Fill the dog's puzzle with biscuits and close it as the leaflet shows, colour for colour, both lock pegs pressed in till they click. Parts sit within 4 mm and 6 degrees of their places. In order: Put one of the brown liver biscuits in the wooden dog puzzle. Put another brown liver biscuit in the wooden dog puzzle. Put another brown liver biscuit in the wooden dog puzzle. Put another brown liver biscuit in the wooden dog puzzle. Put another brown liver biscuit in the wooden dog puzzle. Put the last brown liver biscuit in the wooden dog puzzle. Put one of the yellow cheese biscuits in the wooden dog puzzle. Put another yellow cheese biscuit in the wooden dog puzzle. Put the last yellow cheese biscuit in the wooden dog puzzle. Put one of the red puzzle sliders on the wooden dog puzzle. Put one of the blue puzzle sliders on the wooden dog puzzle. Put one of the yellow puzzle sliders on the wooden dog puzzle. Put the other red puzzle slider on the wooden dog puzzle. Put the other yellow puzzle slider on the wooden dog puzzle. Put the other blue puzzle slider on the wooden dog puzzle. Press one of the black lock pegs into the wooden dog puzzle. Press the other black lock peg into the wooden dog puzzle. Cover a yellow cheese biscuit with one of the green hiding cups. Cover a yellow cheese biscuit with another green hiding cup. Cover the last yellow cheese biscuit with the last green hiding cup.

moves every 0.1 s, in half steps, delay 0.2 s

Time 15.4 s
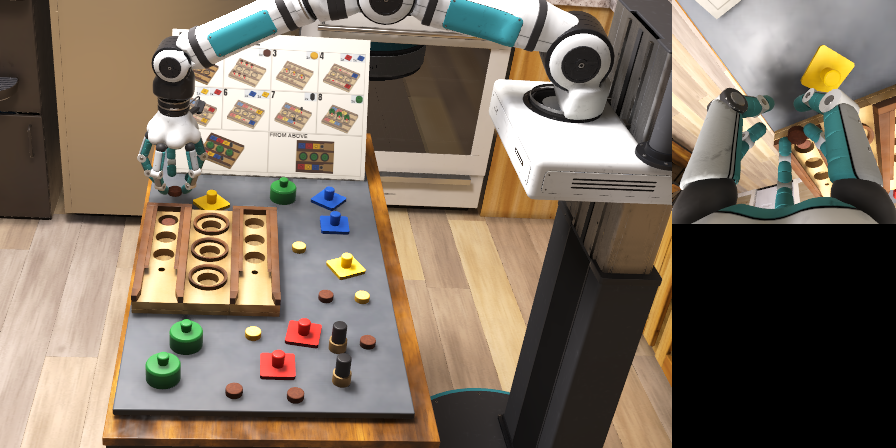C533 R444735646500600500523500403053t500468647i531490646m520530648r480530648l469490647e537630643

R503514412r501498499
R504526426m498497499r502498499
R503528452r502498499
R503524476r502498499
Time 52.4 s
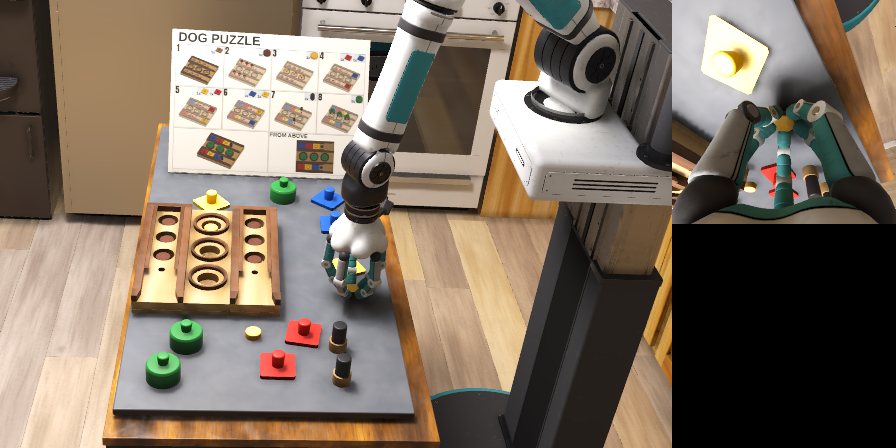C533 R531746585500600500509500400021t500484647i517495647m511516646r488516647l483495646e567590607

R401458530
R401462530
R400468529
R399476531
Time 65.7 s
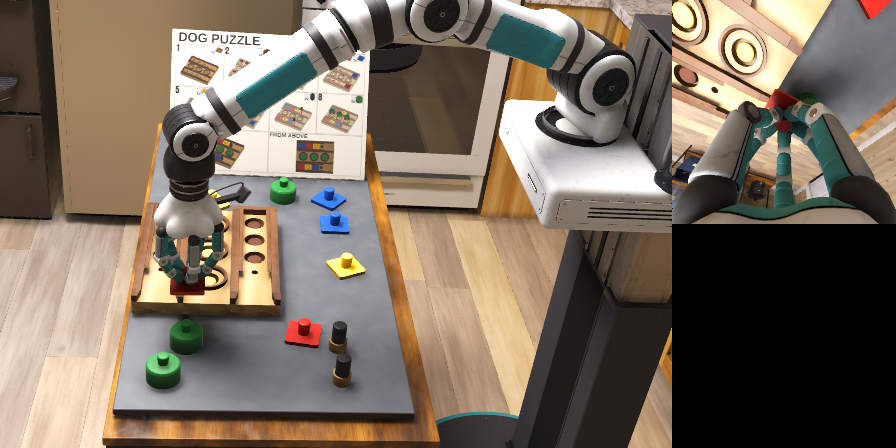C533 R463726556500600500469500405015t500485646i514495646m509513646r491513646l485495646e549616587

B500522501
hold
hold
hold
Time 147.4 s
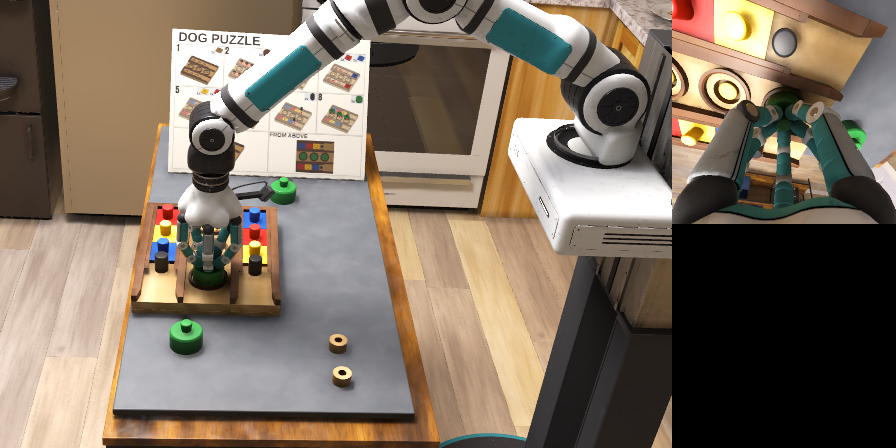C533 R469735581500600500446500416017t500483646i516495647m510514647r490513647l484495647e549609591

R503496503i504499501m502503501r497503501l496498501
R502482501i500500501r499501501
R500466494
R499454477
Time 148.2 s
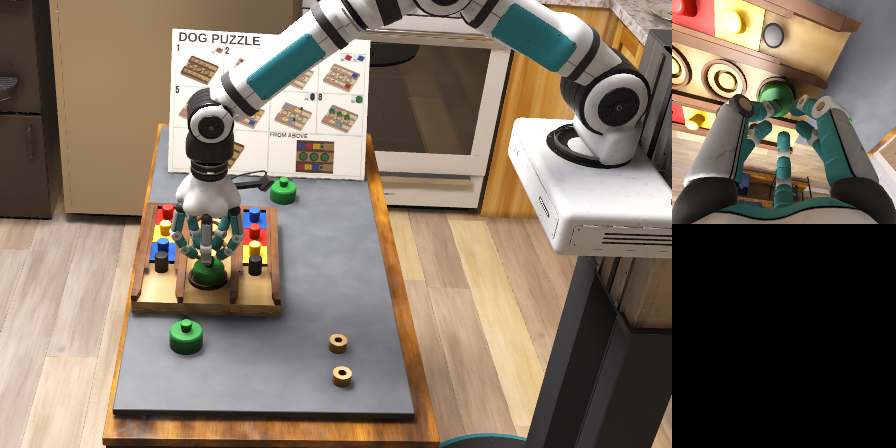C533 R469727576500600500446500416032t500476647i523493647m514519647r486519647l477492647e551605588

R490526409
R493536420
R493538435
R494536458
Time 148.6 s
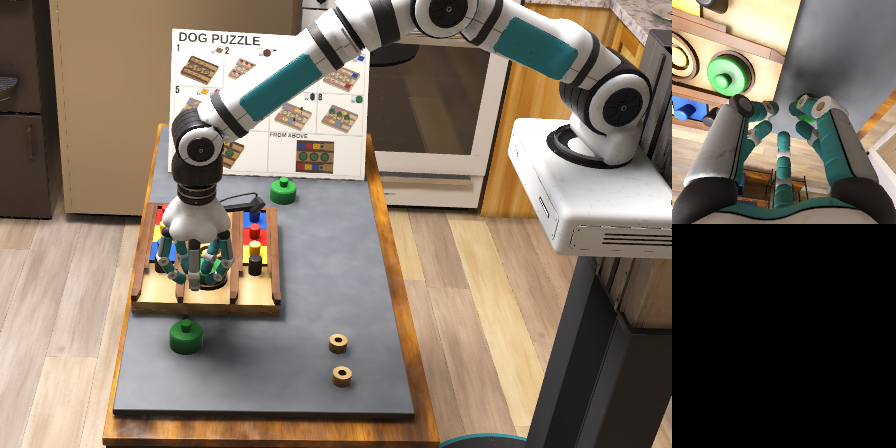C533 R466729556500600501446501416032t500476647i522493647m514519647r486519647l477492647e550611579

R499528477
R501514493
R501502498
hold
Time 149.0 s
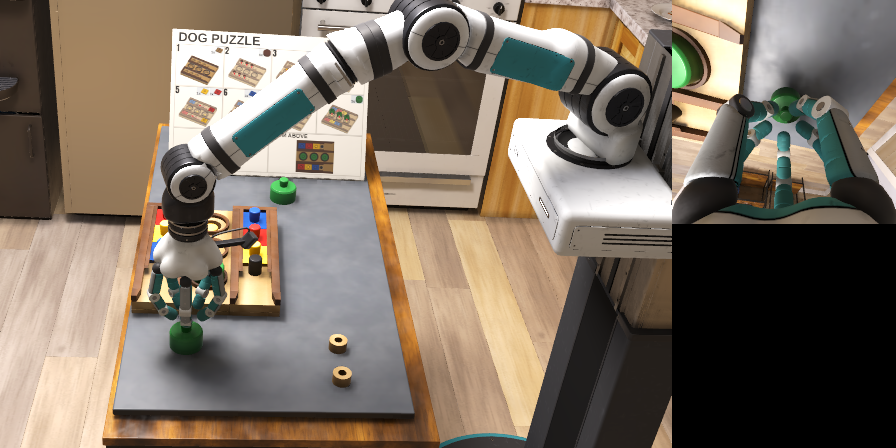C533 R465737546500600501446501416032t500476647i522493647m514519647r486519647l478492647e547620573

hold
R502514501t500502500i498501500m498498500r501499500l502501500
R502528501t500506500i494502500m496495500r503496500l505502500
R502522501
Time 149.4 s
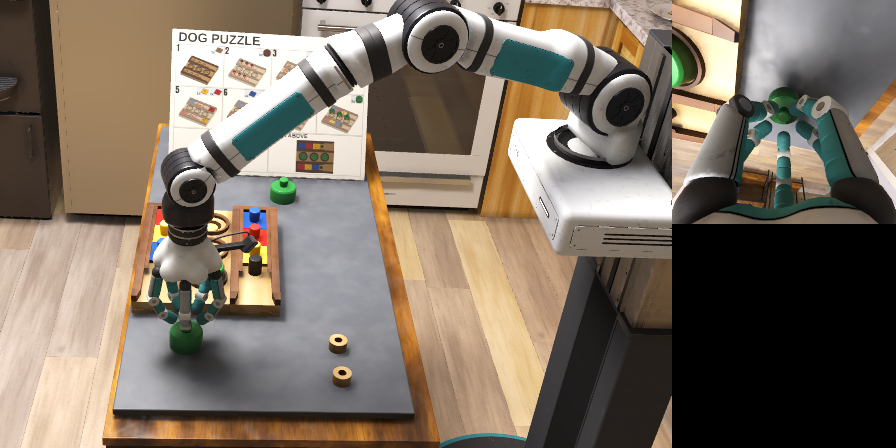C533 R465737545500600500446500416032t500476647i522493647m514519647r486519647l478492647e547621573

R502508501t500506500i494502500m496495500r503496500l505502500
R503500503t500506500i494502500m496494500r503496500l505502500
R503500503t500506500i494502500r503496500l505502500
Rt500506500i494502499m499498499r504496500l506502500
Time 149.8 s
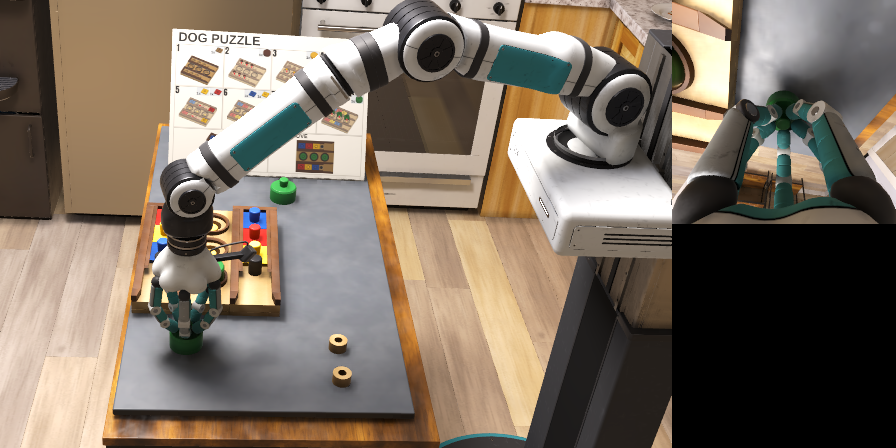C533 R465742545500600500446500416020t500483647i516495647m510514647r489515647l483494647e546624573

R502496504t500504498i494502497m496494496r503496498l505502497
R502484510t500510493i486504491m490486490r508489492l514504491
R504468520t500515489i479507485m485479484r513482485l521506485
R505450537t500516489i477507484m484479483r514481484l523507484
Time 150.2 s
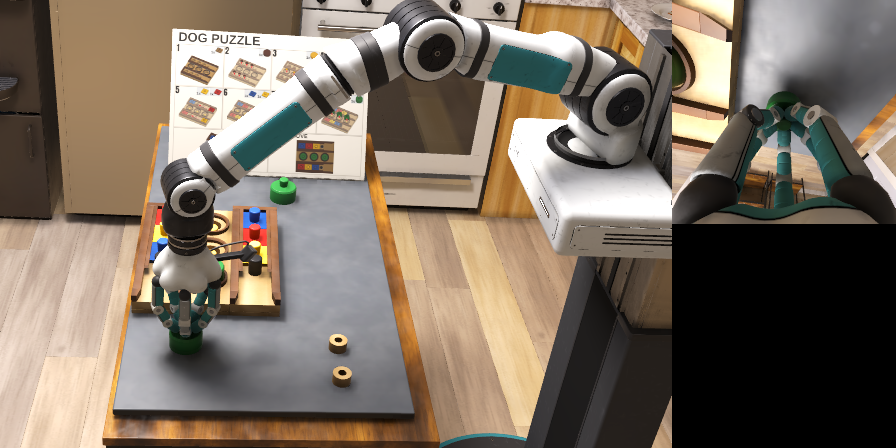C533 R465741545500600500446500416015t500486648i513496648m509513648r490514648l485495648e546624573

R505440552r513482485l522507485
R506436569t500516491i478507485m485480484r513482486
R507440580500498500500
R506450590
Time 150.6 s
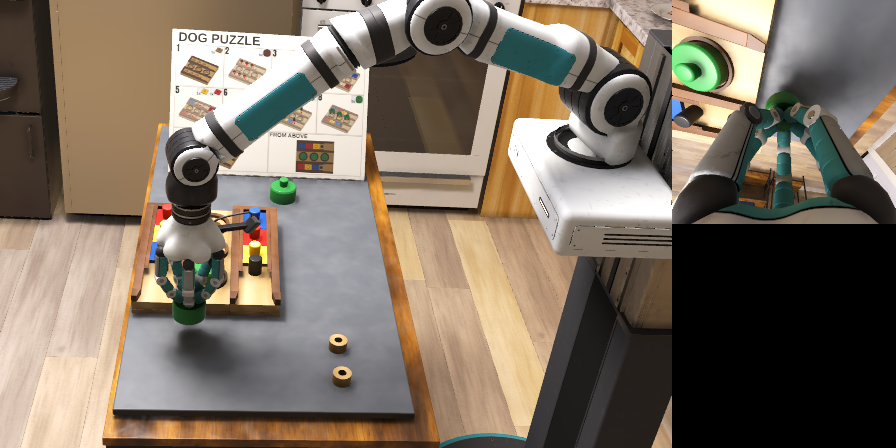C533 R465731554500600500446500416013t500487646i512496647m508511647r491513646l486495646e548615577

R507462594
R508474600
R506486602
R508502600
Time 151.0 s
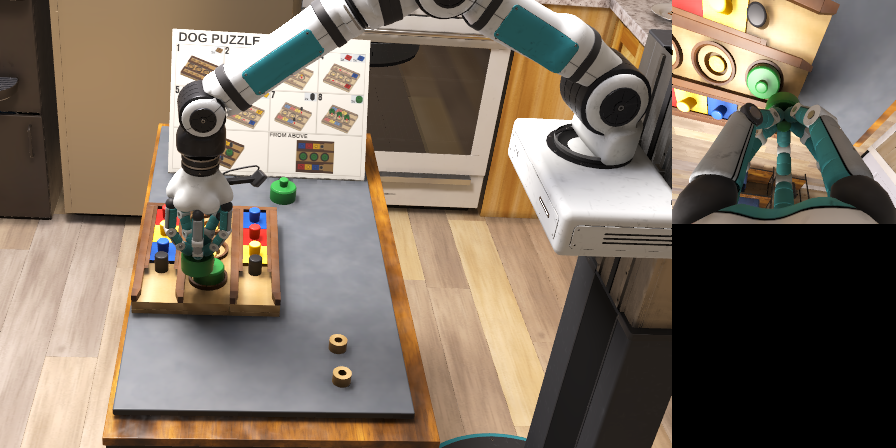C533 R466721573500600500447500415013t500487646i512496647m508511647r491513646l486496646e552605586

R508518597
R507534583
R507544565
R506540542
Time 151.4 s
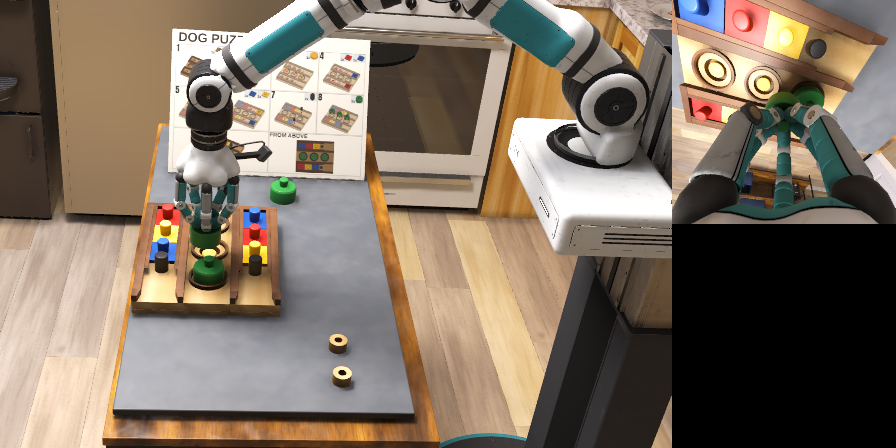C533 R467723594500600500447500415013t500487646i512496647m508511647r491513646l486496646e552603596

R503530524
R502516513
hold
hold
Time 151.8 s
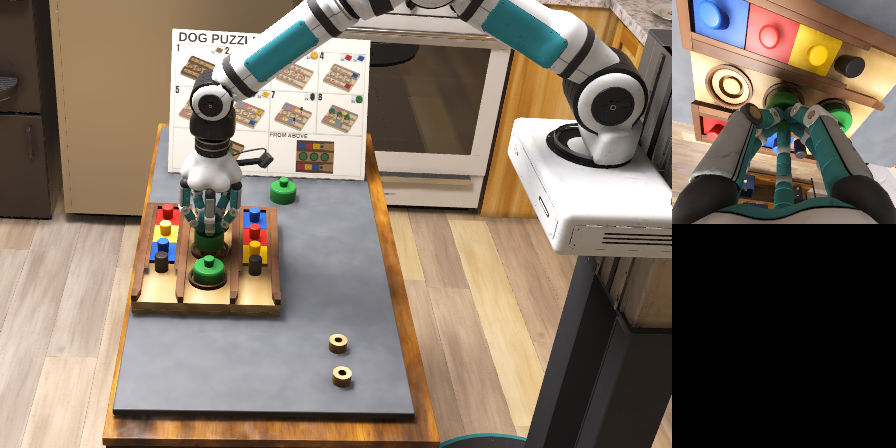C533 R467732602500600500447500415013t500487646i512496647m508511647r491513646l486496646e549607601

hold
hold
hold
R501498498m484481484
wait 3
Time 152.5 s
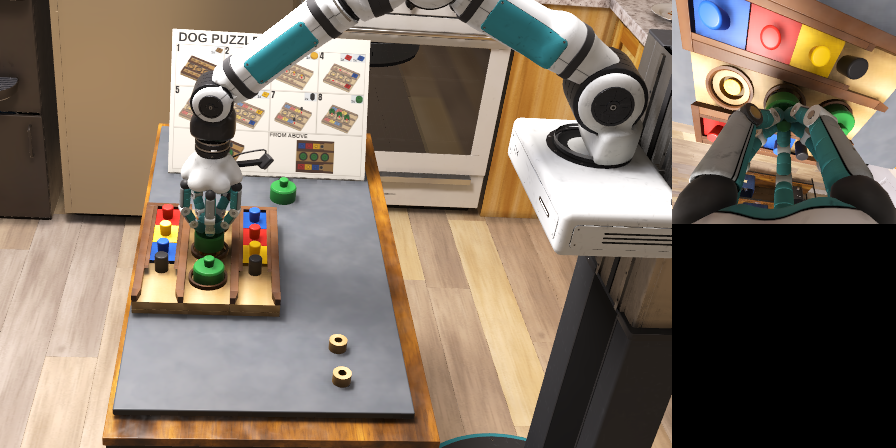C533 R467732602500600500447500415013t500487646i512496647m508511647r491513646l486496646e549607601

R504502501
R507506501500502500500
R504508501
R502508501
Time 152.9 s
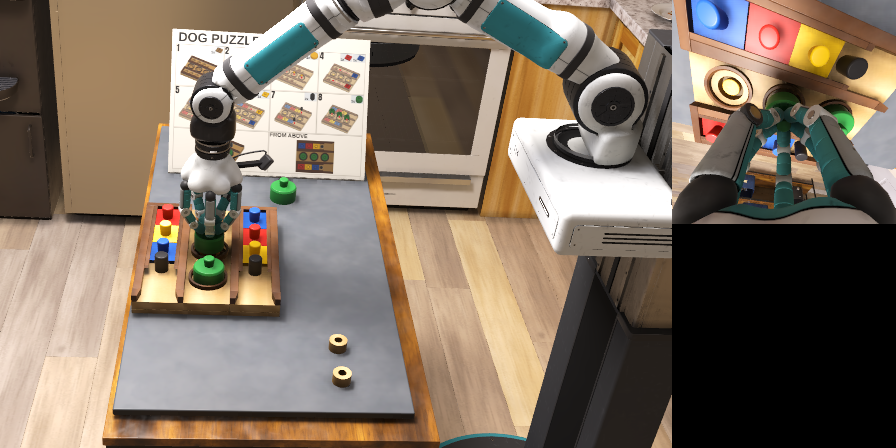C533 R468732602500600500447500415013t500487646i512496647m508512647r491513646l486495646e549607601

R502508501
hold
R503500503
hold
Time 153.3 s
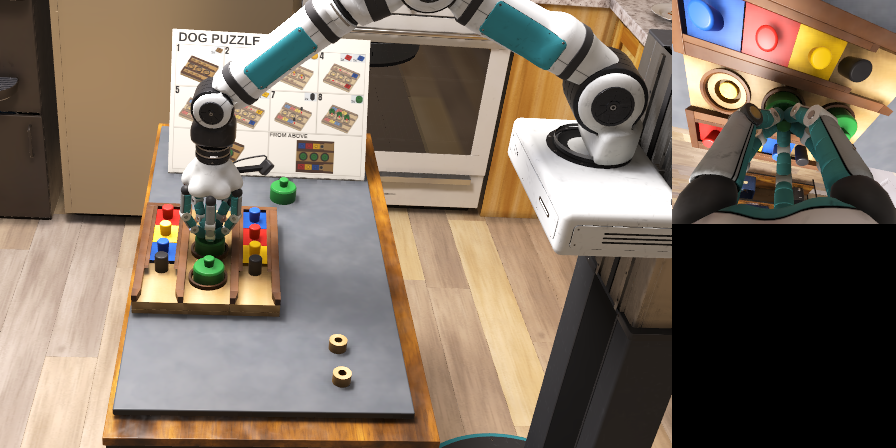C533 R468735602500600500446500416013t500487646i512496647m508512647r491513646l486495646e548609601

hold
R503498500
Rt500512493i483506489m488485489r510486490l517505490
R502500501t500504498i494502497m496495497r504495497l506502497
R502502501t500499500i501500500m500501500r500501500l499500500
hold
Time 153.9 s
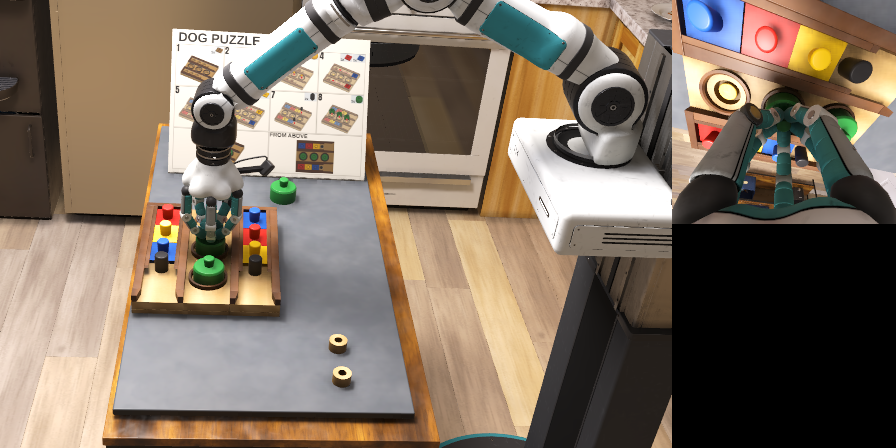C533 R468735602500600500446500416013t500487646i512496647m508512647r491513646l486495646e548609601

Rm500501500r500500499
Rt500500499i500500499m500501499r500500499l500500499
Rt500497499i503499499m502502499r499502499l498499499
Rt500493499i508497499m505506499r496505499l494498499
Rt500491500i510497500m506508500r495507500l492497500
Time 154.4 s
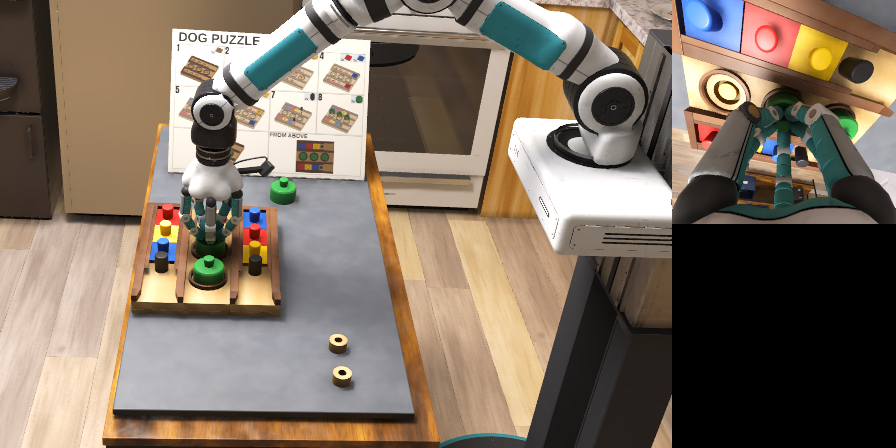C533 R468735602500600500446500416017t500485647i514496647m509513647r489514646l484495647e548609601

Rt500494501i507498501m504505501r497505501l495498501
R502494501i503499501r499502501
R502482501r501499500
R503466505m499499500r501499500
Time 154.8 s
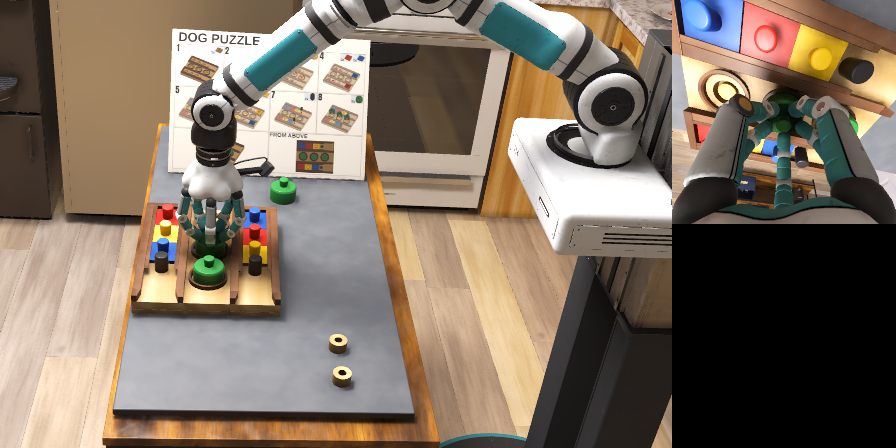C533 R468735602500600500446500416033t500476646i523493646m514520647r485520646l477492646e548609601

R511458518
R519458536
R529468560
R539480580
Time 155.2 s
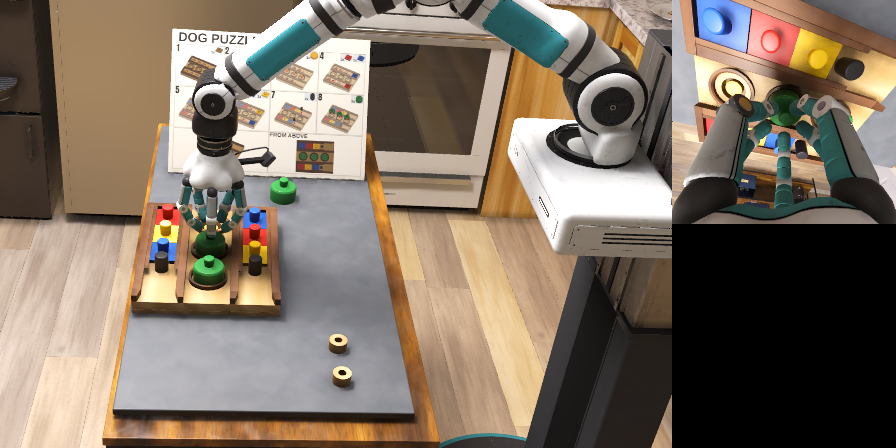C533 R469730604500600500446500416032t500476647i523493647m514519647r486520646l477492647e550605602

R545492591
R547500592
R544506592
R545510591
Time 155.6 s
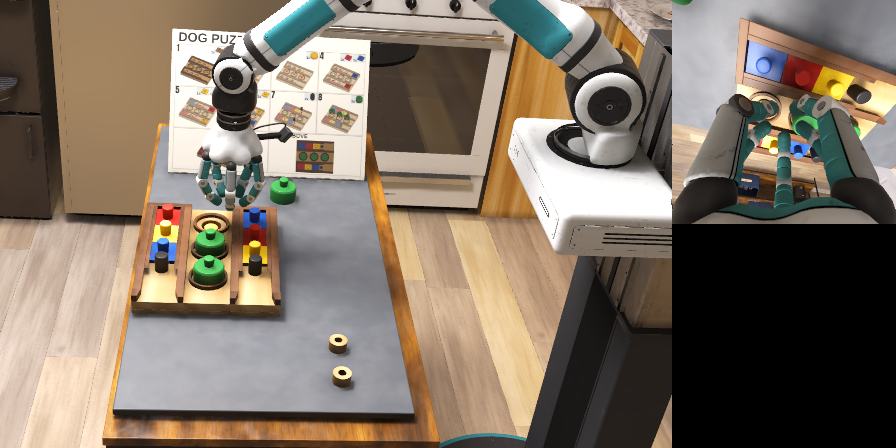C533 R476725619500600500446500416032t500476647i523493647m514519647r486520646l477492647e555598609

R545512591
R545514591
R547520589
R545524588
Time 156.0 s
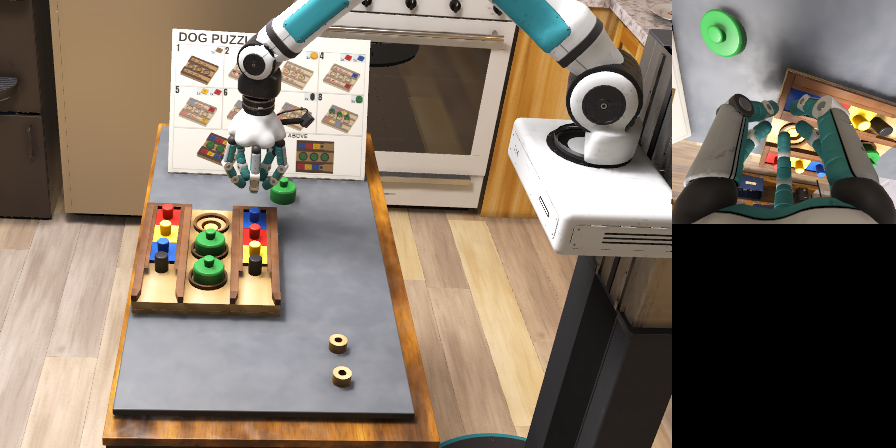C533 R485727639500600500446500416032t500476647i523493647m514519647r486520646l477492647e559596619

R540526578
R534526567
R527524548
R517520529
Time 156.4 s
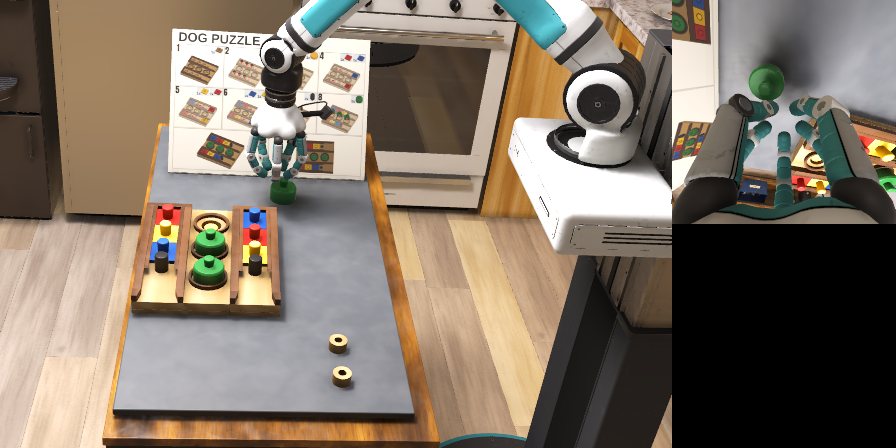C533 R494733658500600500446500416032t500476647i523493647m514519647r486520646l477492647e561598629

R508510512
R503502503
hold
hold
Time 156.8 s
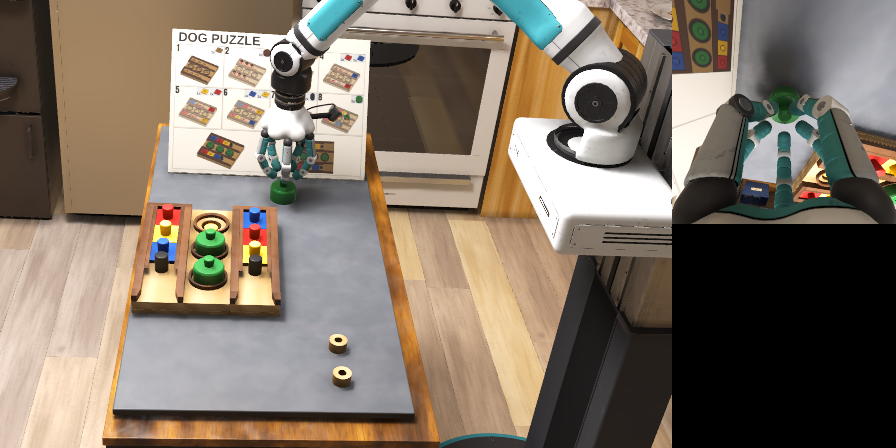C533 R498737666500600500446500416032t500476647i523493647m514519647r486520646l477492647e561601633

hold
R503514497t500502500i498501500m498498500r501499501l502501500
R503526497t500506500i494502500m497495500r502496501l505502500
R503522497m497495500r503496500l505502500
R503510500t500506499i494502499m496495499r504495499l506502499
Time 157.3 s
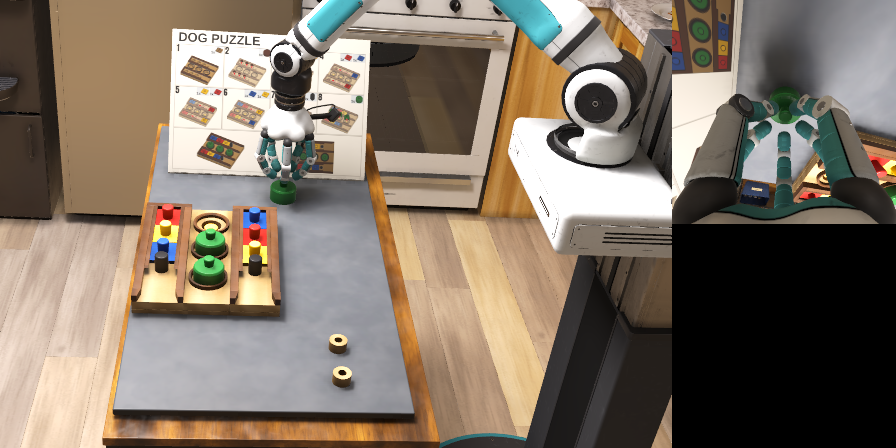C533 R498738665500600500446500416031t500476647i523493647m513519647r486520647l477492647e561601634

Rt500506499i494502499m496495499r504495499l506502499
Rt500505500i495502500m496495500r503495500l505502500
R501498498t500502500i495501500m500499500r503496500l505502500
R500496497t500502499i496501498m497496498r502496498l504501498
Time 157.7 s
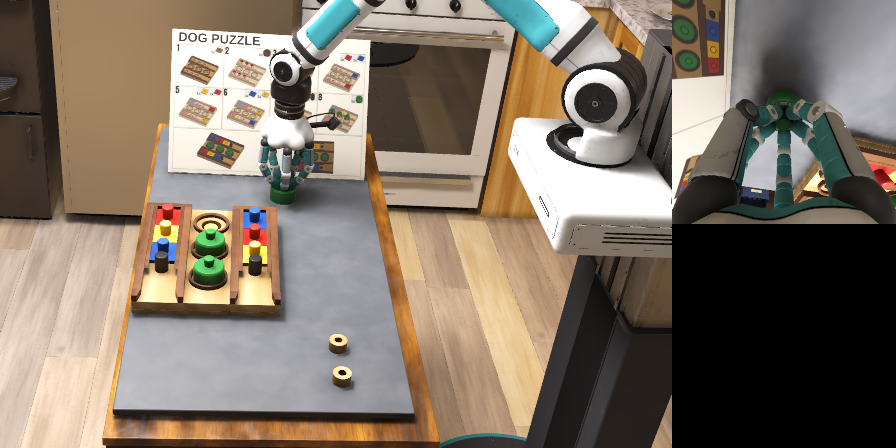C533 R498742665500600500446500416018t500484646i516495647m509513647r490514647l483495647e559603634

R494488489t500509494i488504492m492489491r507490492l512504492
R486476480t500515491i481506486m487482486r512483486l520506486
R474462463t500516490i479507485m486481484r513482485l522507485
R464456450t500515491m487482485l521507486
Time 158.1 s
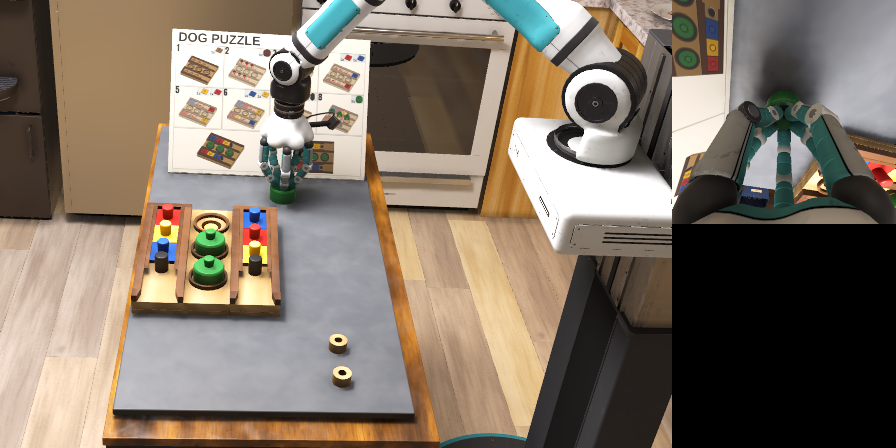C533 R498741665500600500446500416015t500484647i514495647m509512647r491513647l485495647e559603633

R454454438i480506487m487482486r512483487
R447456430
R444462424
R443470423
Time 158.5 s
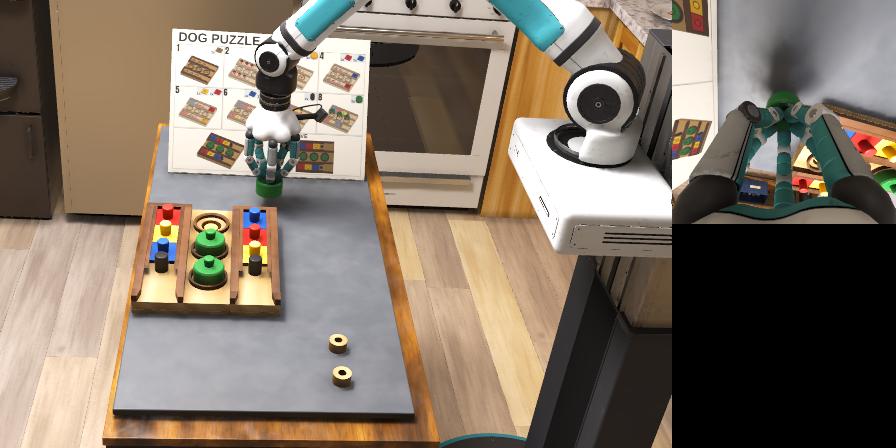C533 R490732654500600501446500416013t500486646i513496646m508511646r491512646l486495646e559600627

R443480423
R441492424
R446508431
R455520442
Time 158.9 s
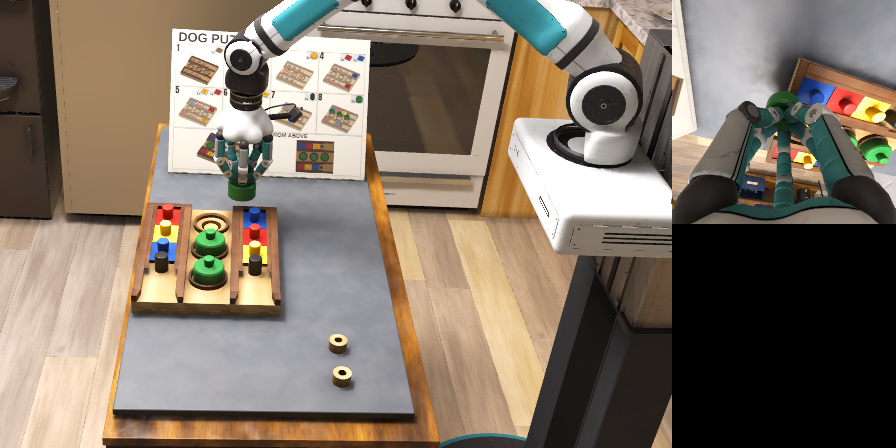C533 R477726637500600501446501416013t500486646i513496646m508511646r491512646l486495646e555601618

R472526462
R484524478
R495514490
hold
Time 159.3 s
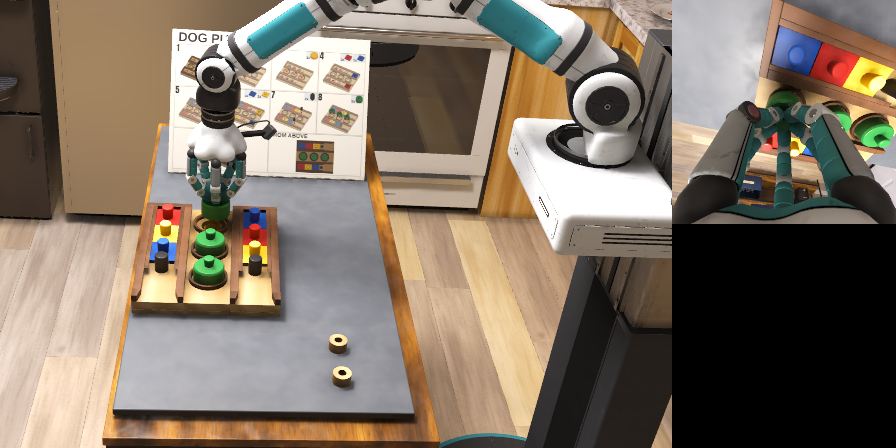C533 R467730625501600501446501416013t500486646i513496646m508511646r491512646l486495646e549608612

hold
hold
R502502501499498502500
R500506503
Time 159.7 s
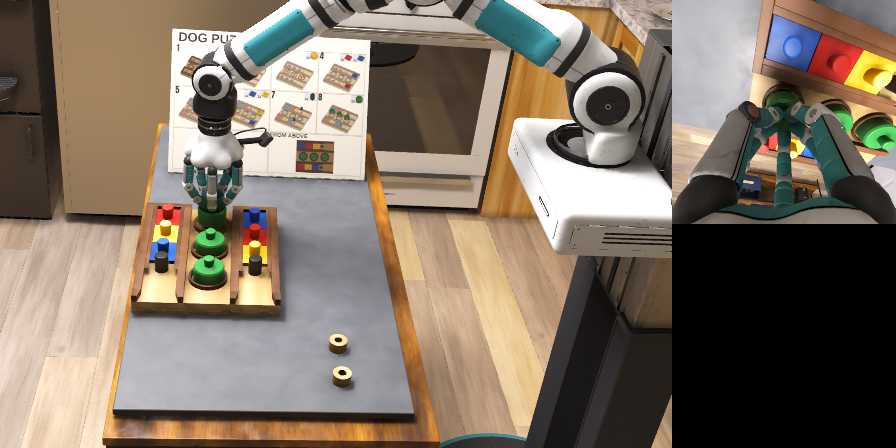C533 R466732623500600500446500416013t500486646i513496646m508511646r491512646l486495646e549610611

R502508504
R502508501
R503508500
R503504500
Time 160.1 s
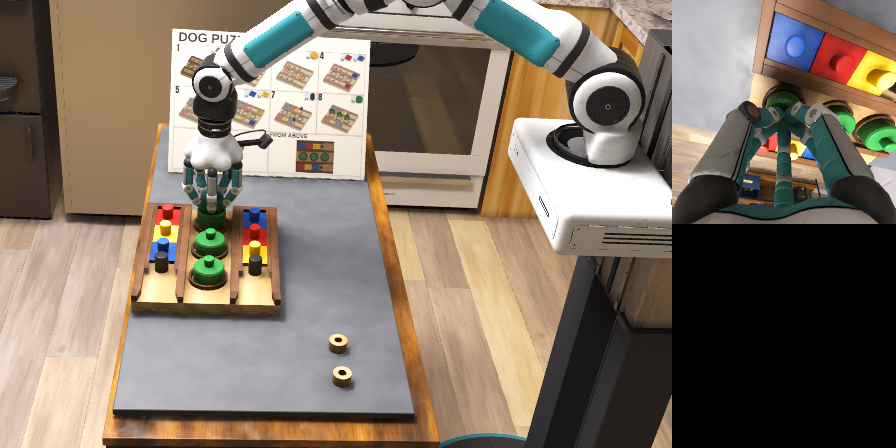C533 R466733624500600500447500415013t500486646i513496646m508511646r491512646l486495646e548611612

hold
R502498501
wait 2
R503500500t500511494i485505491m490487491r509487491l516505490
R503502500t500504498i495502497m496495497r503495497l506502497
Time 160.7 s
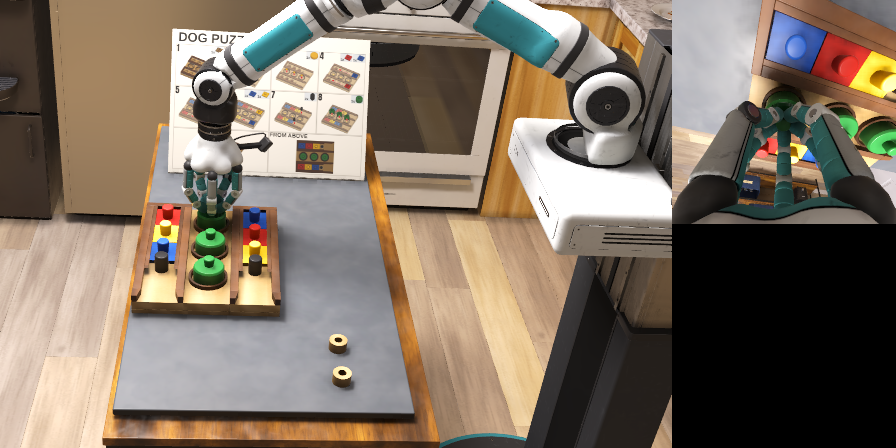C533 R466735624500600500447500415013t500486646i513496646m508511646r491512646l486495646e548611612

R502502501t500499500i501500500m500500499r500501500l499500500
R502500501m500500499
Rt500499500m500500499r500500499
Ri500500499m500500499r500500499l499500500
Rt500497500i502499500m502502500r498502500l497499500
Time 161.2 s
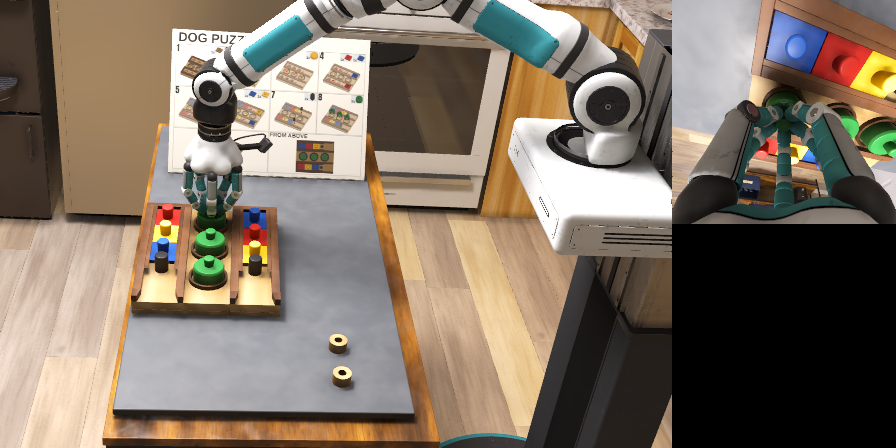C533 R466735624500600500447500415017t500484646i515495646m509513646r490514646l484495646e548612612

Rt500492500i508497500m505507500r496506500l493498500
Rt500491500i511496500m506509500r494508500l492497500
R503494500i508497500m505507500r496506500
R506478500i504499501m502503501r498503501
R514460499r499501501
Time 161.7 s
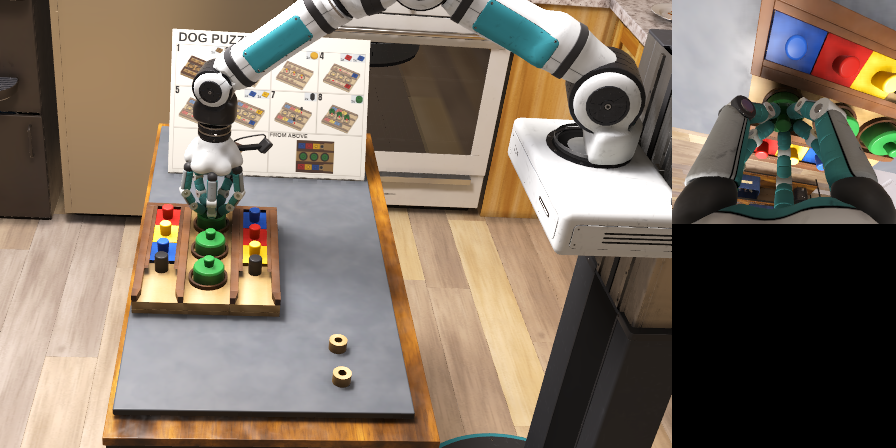C533 R466735624500600500447500415029t500477646i521493646m513518646r487518646l479493646e548612612

R532440497
R553428494
R576426489
R590434486
